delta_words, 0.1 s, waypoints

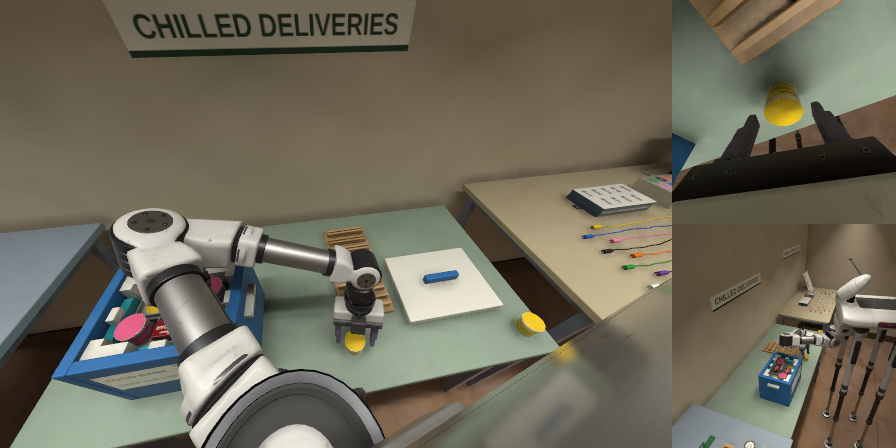R 49 601 205, -3 96 -27, 100 1 -8, 73. Base. Camera 658, 0 70 72, 100 0 0

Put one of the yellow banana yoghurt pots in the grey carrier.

R down 10 tipaway 0 close 23 B500500500
